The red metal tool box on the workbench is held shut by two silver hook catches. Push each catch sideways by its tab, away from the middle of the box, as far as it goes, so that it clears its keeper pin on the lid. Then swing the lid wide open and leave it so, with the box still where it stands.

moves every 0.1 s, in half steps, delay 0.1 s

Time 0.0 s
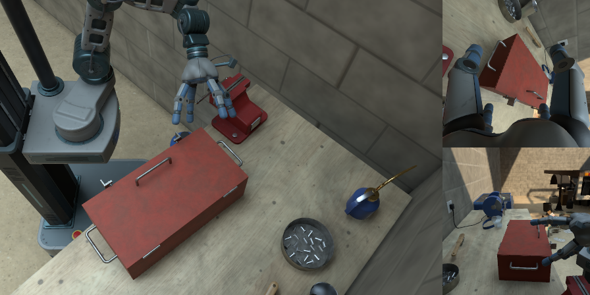C559 R502726410517556419414467460161t500407658i593500658m500593658r407500658e432674474

hold
R490492491501504497500
R475478479504510492500
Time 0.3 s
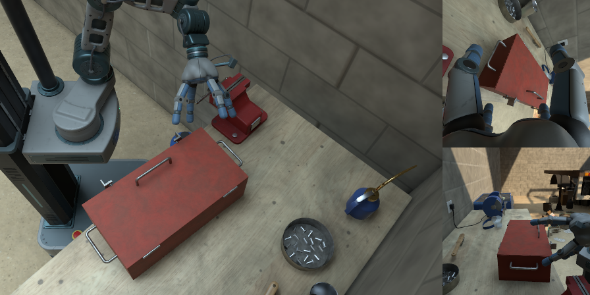C559 R502726410517556419414468460161t500407658i593500658m500593658r407500658e432674474

R456464465505514490500
R440456451504514488500
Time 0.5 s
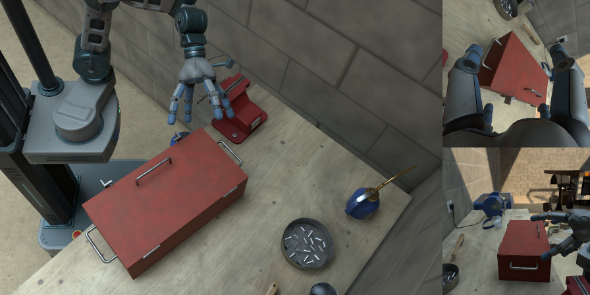C559 R499723407515557419411471464161t500407658i593500658m500593658r407500658e431673473

R429456445504514488500
R424460442504514488500
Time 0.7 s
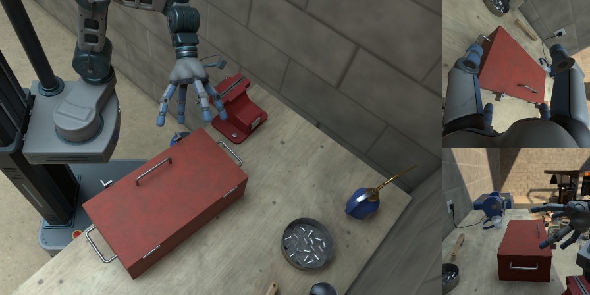C559 R492718402513557419409476468161t500407658i593500658m500593658r407500658e426672471

R421464441503514490500
R420470442503516490500
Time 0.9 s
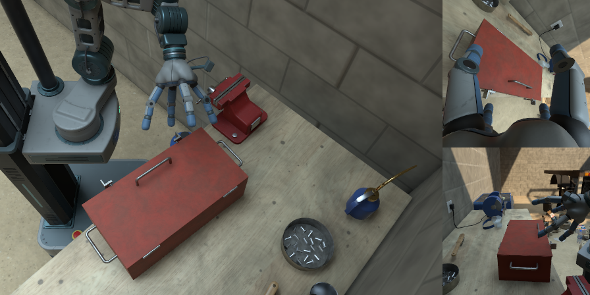C559 R484714395512558419406480472161t500407658i593500658m500593658r407500658e419671470

R420474442504516488500
R419476440504516488500
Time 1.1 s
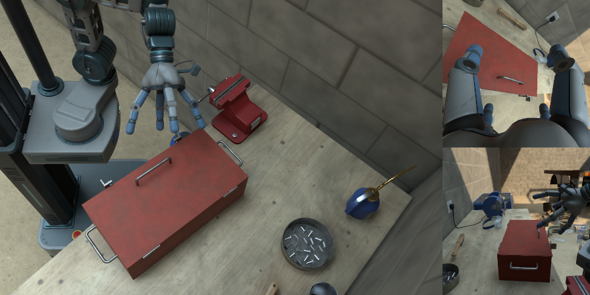C559 R475711389509559420404484477161t500407658i593500658m500593658r407500658e414670470

R417480441505514490500
R418484442505514490500
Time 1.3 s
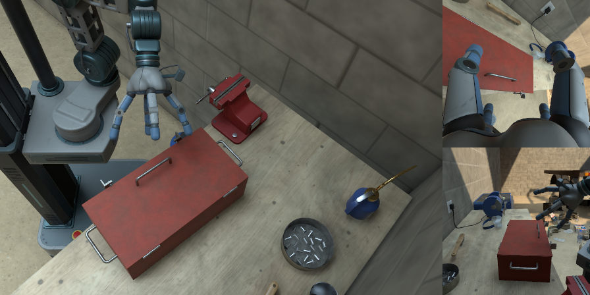C559 R466709382508560420402489482161t500407658i593500658m500593658r407500658e409671471

R417488441504514488500
R418492438502514489500e519506536
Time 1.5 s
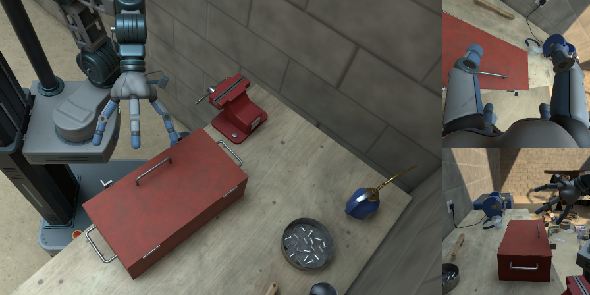C559 R458707376506561421401493487161t500407658i593500658m500593658r407500658e407672475

R422502437502514489500e539502526
R428512435504514488500e552498509
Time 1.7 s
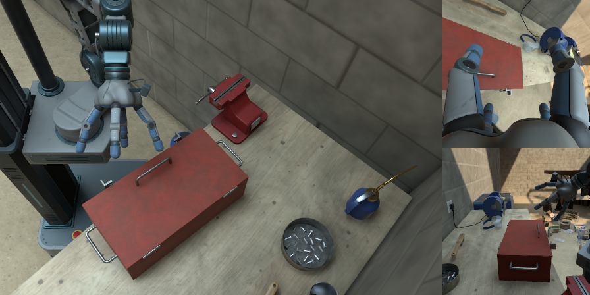C559 R449707369504562422400497492161t500407658i593500658m500593658r407500658e409673479

R444528439504514488500
R466540446504514488500
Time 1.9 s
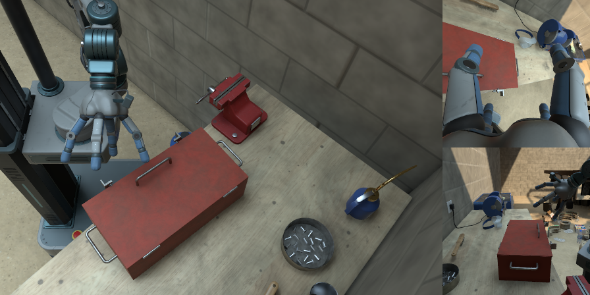C559 R442709362503563423400502498161t500407658i593500658m500593658r407500658e414672480

R485542463503512490500
R498536477
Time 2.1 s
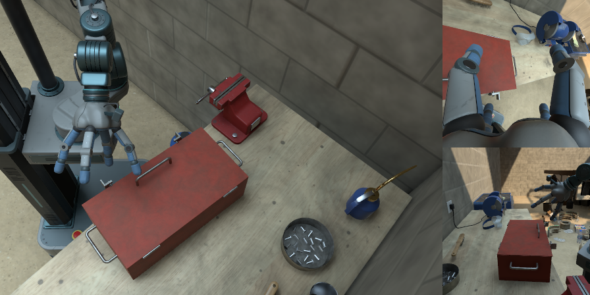C559 R439713357502564423400506503161t500407658i593500658m500593658r407500658e419672477

R503522490
R503510497
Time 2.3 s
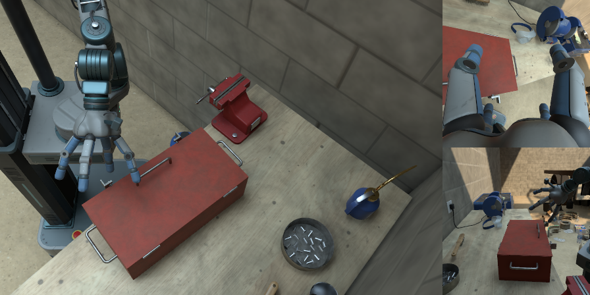C559 R439717355501565424400507505161t500407658i593500658m500593658r407500658e421671475

hold
hold
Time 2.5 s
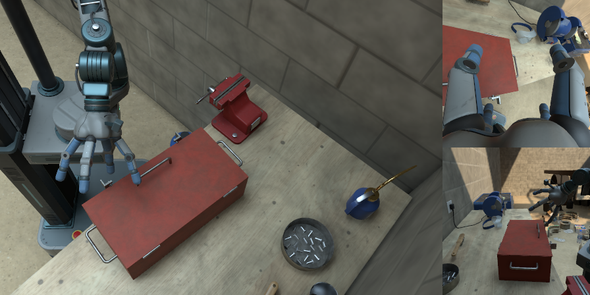C559 R439717355501564424400507504161t500407658i593500658m500593658r407500658e421671475

R499502498
R490512491e512500498
R481522483e525500493
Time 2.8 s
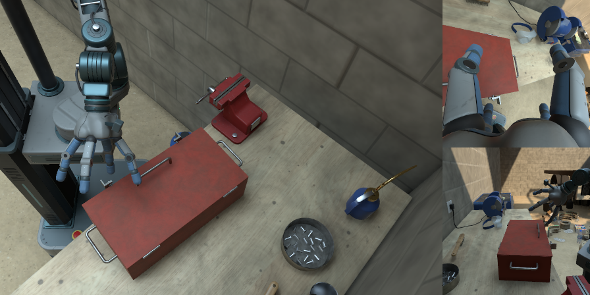C559 R439718355501564423400507504161t500407658i593500658m500593658r407500658e421671474

R475528479e534500488
R473530478e536500483
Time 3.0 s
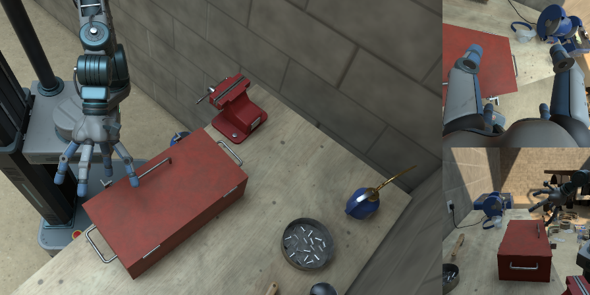C559 R437720353501564423400507504161t500407658i593500658m500593658r407500658e423671474

R472532476e535500479
R472532476e533500473
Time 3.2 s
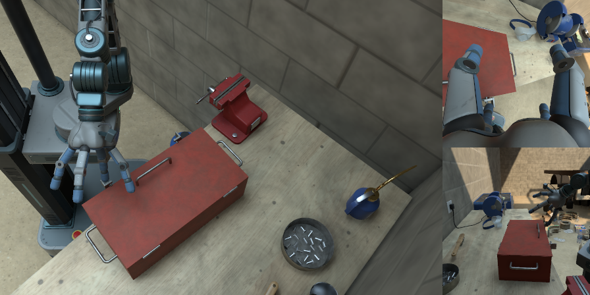C559 R434723351501564424400507504161t500407658i593500658m500593658r406500657e427671472

R475536479e530500472
R479538484e528500473
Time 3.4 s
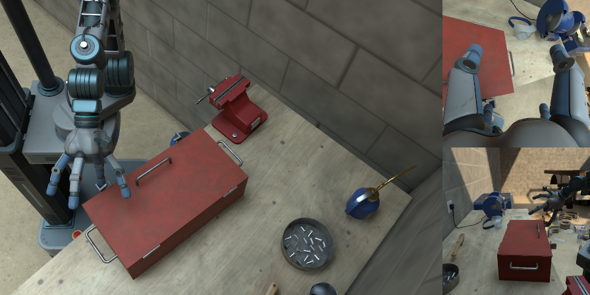C559 R431726348501565424400507504161t500407658i593500658m500593658r405500657e431671469

R485534488r502500501e522500477
R490526491e515500482
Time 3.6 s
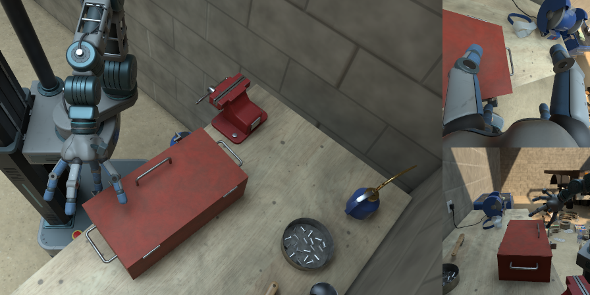C559 R429731347501565424400507504161t500407658i593500658m500593658r405500657e434671466

R494514496
hold
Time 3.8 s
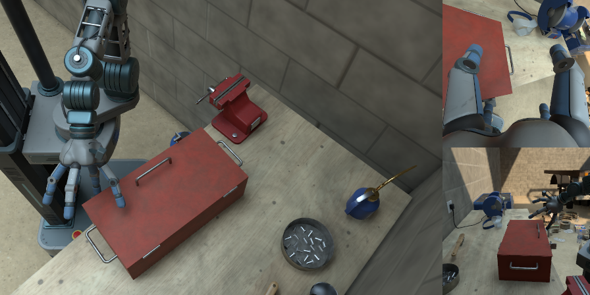C559 R428733346501565424400507504161t500407658i593500658m500593658r405500657e436671464

hold
Rr501500500
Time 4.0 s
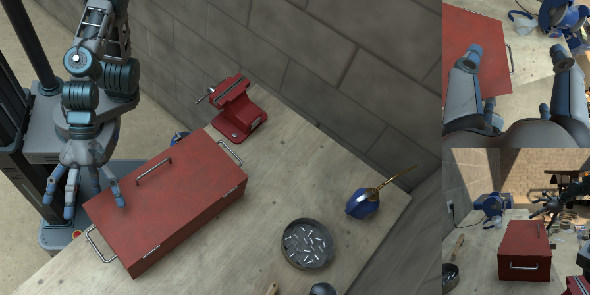C559 R428733346502565424400507504161t500407658i593500658m500593658r407500658e436671464

R499502498496502501500
R509488514499506492500
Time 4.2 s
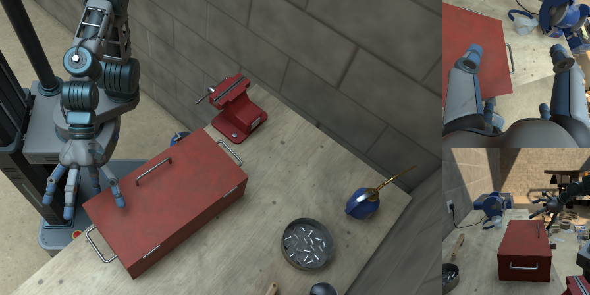C559 R428733346502566425400508504161t500407658i593500658m500593658r407500658e436671464

R523472534502512482500
R543464561505514477500r499500500
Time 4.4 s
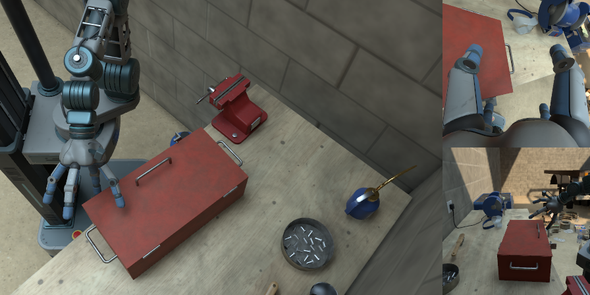C559 R428733347502566425401510507161t500407658i593500658m500593658r408500658e436671465

R559466576506516475500
R566474583506516475500
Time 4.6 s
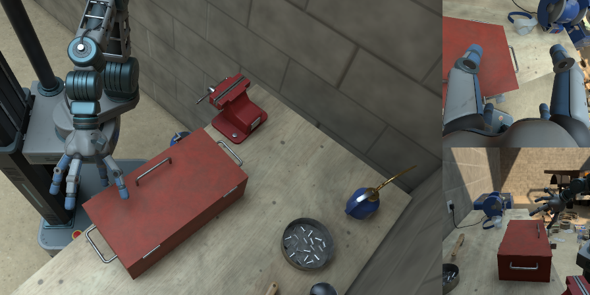C559 R433729353503567426402518512161t500407658i593500658m500593658r408500658e435673472

R570482583508514476500
R572488582508514476500
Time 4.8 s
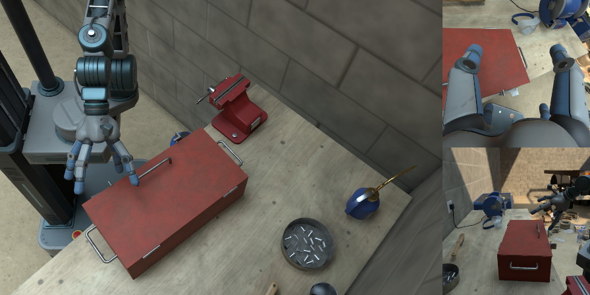C559 R440726362505568427405527518161t500407658i593500658m500593658r407500658e431676481

R571492579508516476500
R566494570508516476500
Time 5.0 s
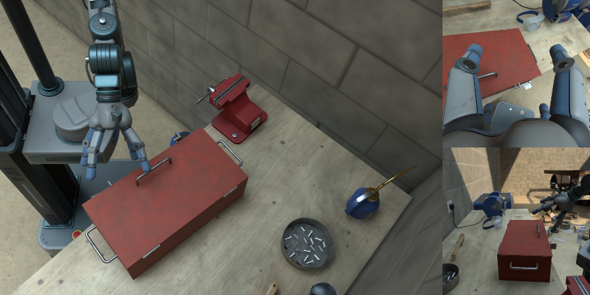C559 R447725371508569428409535524161t500407658i593500658m500593658r407500658e421678486

R557496558508514476500
R545498543507512483500
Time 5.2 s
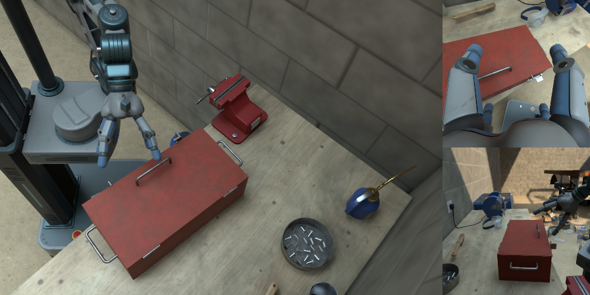C559 R454724379510570430415542530161t500407658i593500658m500593658r407500658e409679483

R532498531504508488500
R516500515
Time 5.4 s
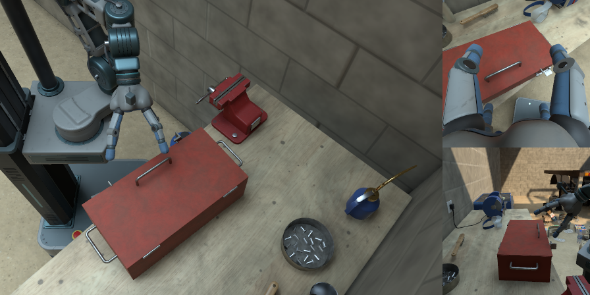C559 R459724384512571431419548535161t500407658i593500658m500593658r407500658e404677480

hold
hold
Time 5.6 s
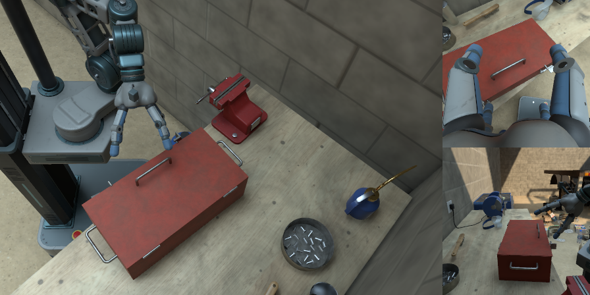C559 R461724386513572431421550537161t500407658i593500658m500593658r407500658e403677478

hold
R511510507
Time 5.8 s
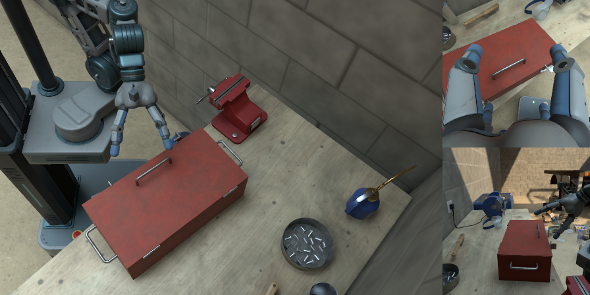C559 R461724386513572431421549537161t500407658i593500658m500593658r407500658e403677478

R522522513
R528528520
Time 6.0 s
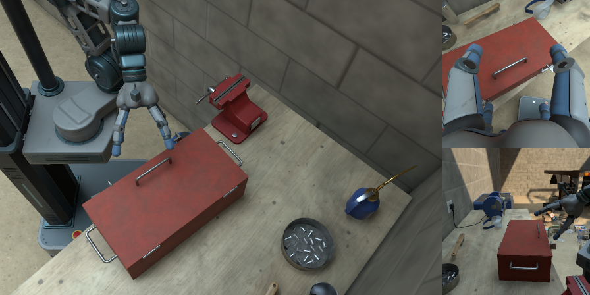C559 R462725387513572431421549537161t500407658i593500658m500593658r407500658e403676477

R529530521
R530532523
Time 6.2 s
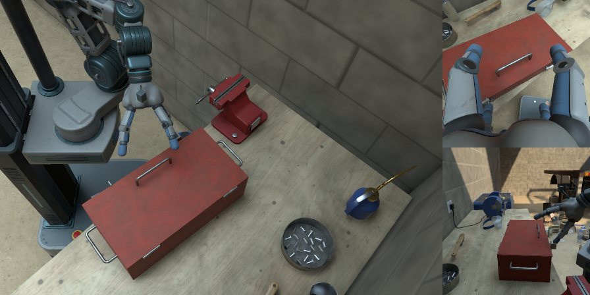C559 R465728389513572431421549537161t500407658i593500658m500593658r407500658e403675475

R530532523r497500499
R526536518r496500498
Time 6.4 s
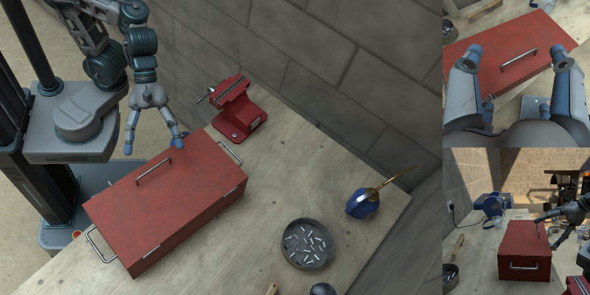C559 R468732391513572431421549537161t500407658i593500658m500593658r409500659e404674473

R518536515
R513534512502500499500r496500498
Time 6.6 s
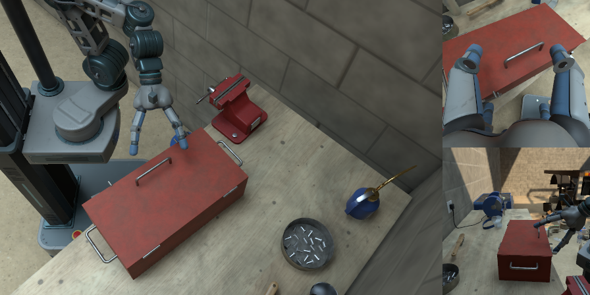C559 R471735393513572431421549537161t500407658i593500658m500593658r409500659e405673471

R510526509
R506514504r496500498
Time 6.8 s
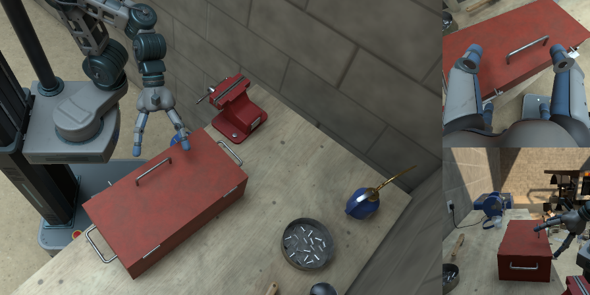C559 R472739394513572432421549537161t500407658i593500658m500593658r408500658e407673470

hold
Rr494500498
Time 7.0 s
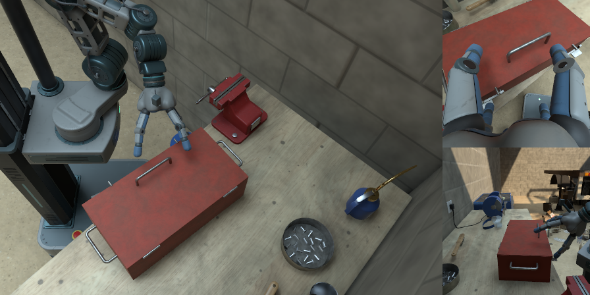C559 R472739395513572432422550537161t500407658i593500658m500593658r410500658e407672470

Rr492500497
R499504503499498503500
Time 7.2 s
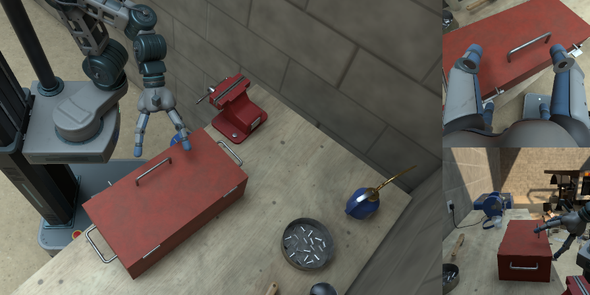C559 R472739395514572432422550537161t500407658i593500658m500593658r410500659e407673470

R488500513499486503500r491500497e470504522
R475500520499472503500r490500496e443512544
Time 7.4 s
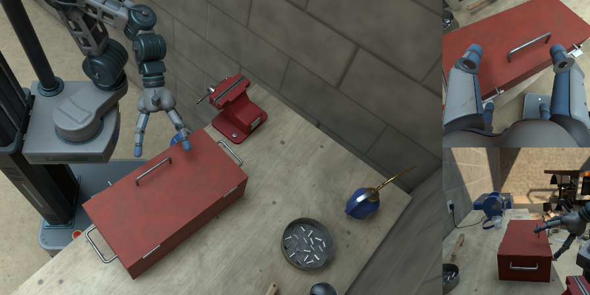C559 R472739395515572432421550536161t500407658i593500658m500593658r410500659e406673470

R470514506499466503500r494500498e455516559
R481534483501466502500r502500501e497510563
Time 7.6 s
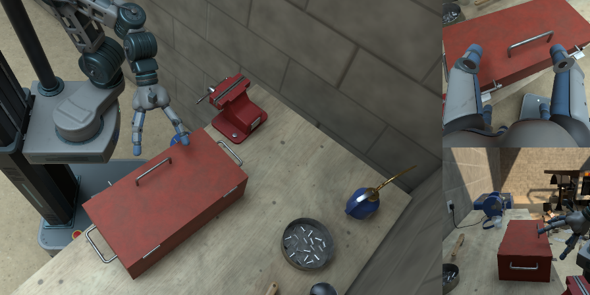C559 R469740397522572434417549526161t500407658i593500658m500593658r402500656e401674475

R501542474501466502500r505500502e538500548
R514536474502466499500e555490523
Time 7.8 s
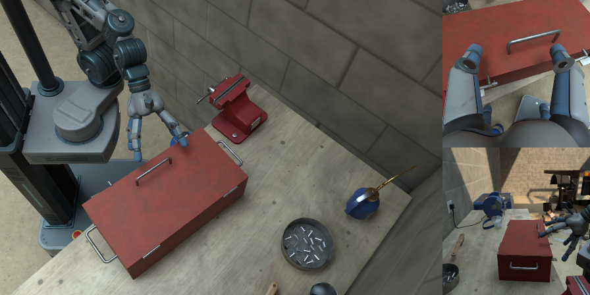C559 R468744395529573438414548516161t500407658i593500658m500593658r403500656e399675481

R515526477502472499500e548486498
R510514481499478498500e531488485
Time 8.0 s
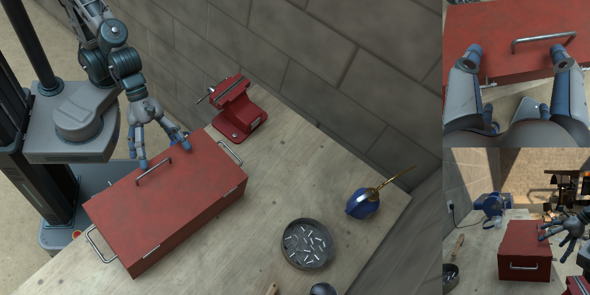C559 R470748393536573442412548506161t500407658i593500658m500593658r406500657e405674484

R507506489499488498500e514490486
hold
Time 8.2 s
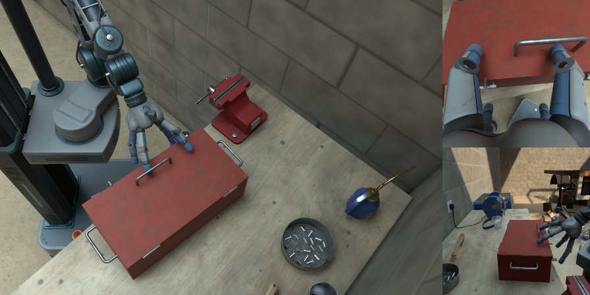C559 R471749391540573445412548500161t500407658i593500658m500593658r407500658e409673482

hold
R500500500500500500500
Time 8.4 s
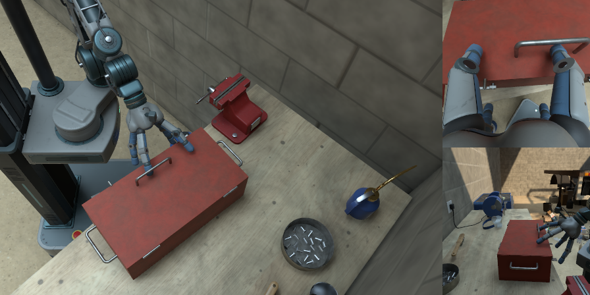C559 R472749391541573445413549500161t500407658i593500658m500593658r407500658e409672482

R499498498
R504488494501500502500
R507474491
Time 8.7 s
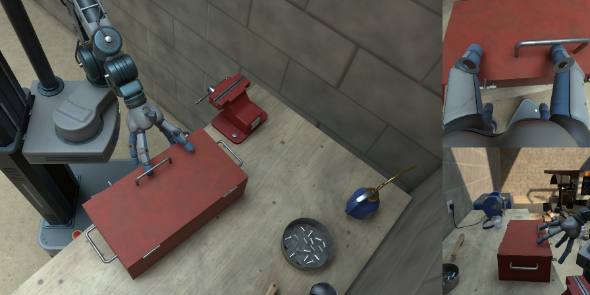C559 R472749391541573445413549499161t500407658i593500658m500593658r407500658e409672482

R510454486501500502500
R515438482499498504500i503500499
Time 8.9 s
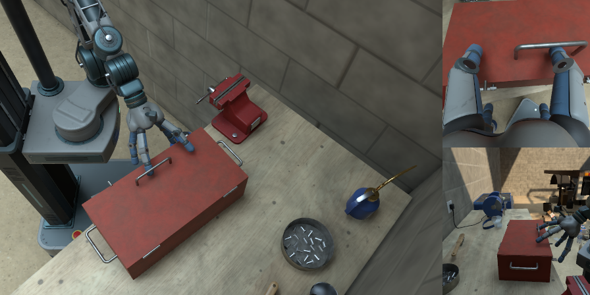C559 R472747390540574445412548500161t500407658i591500659m500593658r407500658e409672482

R519432476i505500498
R521434475499496504500
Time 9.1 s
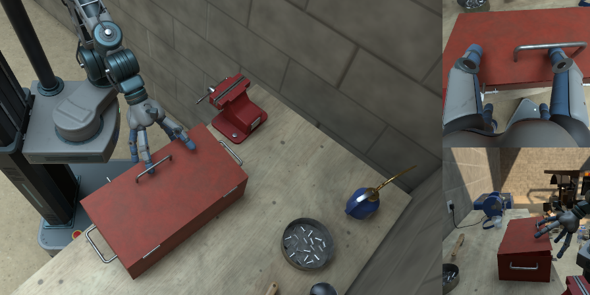C559 R473741388539574445412547500161t500407658i590500659m500593658r407500658e410672482

R519444476499498504500i506500498
R518456479499498504500
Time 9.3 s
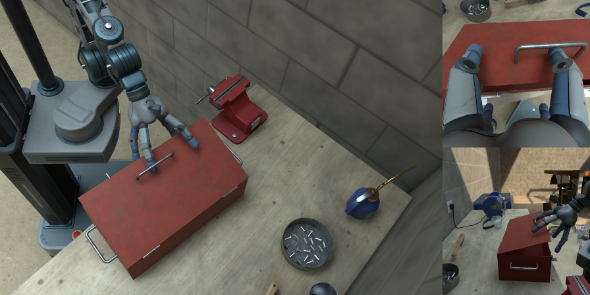C559 R475734386538575446411546500161t500407658i591500659m500593658r407500658e411672481

R510474486i506500497
Ri506500497
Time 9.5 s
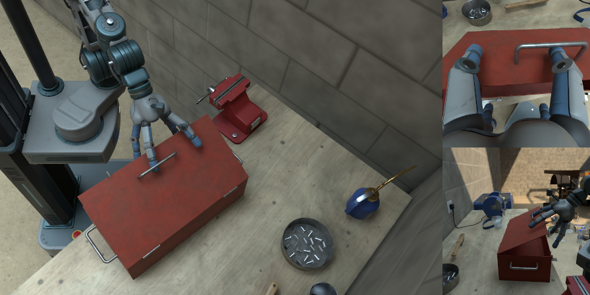C559 R477730384537576446410544500161t500407658i592500659m500593658r407500658e413672479

hold
Ri506500497
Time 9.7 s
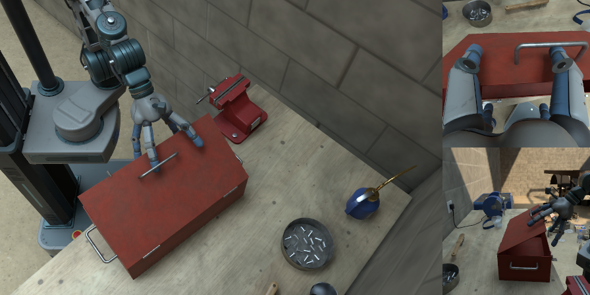C559 R477729383537576447410544500161t500407658i592500658m500593658r407500658e414672478

R501496496t500506500i498500498m500494500r506500500
R502484487t500512500i490500499m500488500r512500500
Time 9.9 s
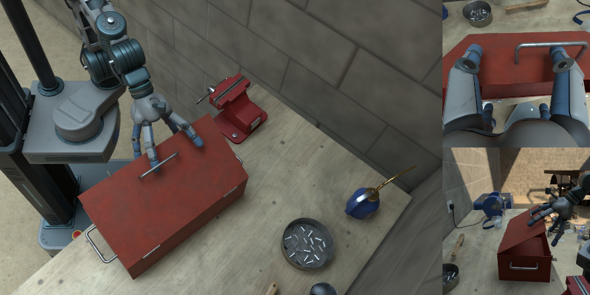C559 R477728383537576446410544499161t500407658i592500658m500593658r407500658e414672478

R502472476t500512500i489500500
R507466468498498501500t500511499i490500499m500489499r510500499
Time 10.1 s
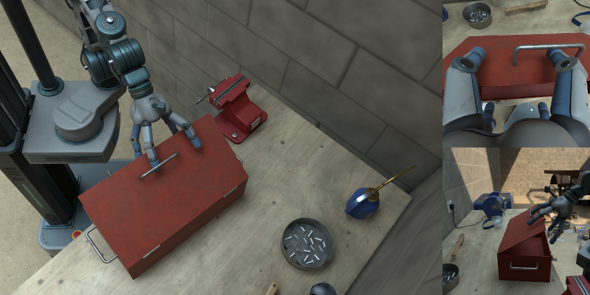C559 R478726381537576446410544500152t500415658i584500658m500586658r414500658e415672478

R512464464496498499500t500511499i490500499m500489499r510500499
R517462460t500511500i491500499m500489500r511500500
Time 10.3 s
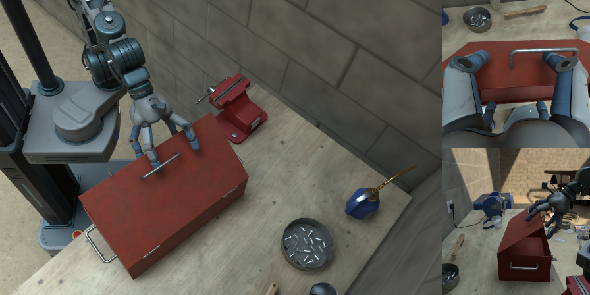C559 R478723378538575446410544499139t500422657i575500658m500580658r420500658e417671476

R520460456t500513500i490500499m500488500r512500500
R524462455t500513500i489500499m500487500r512500500
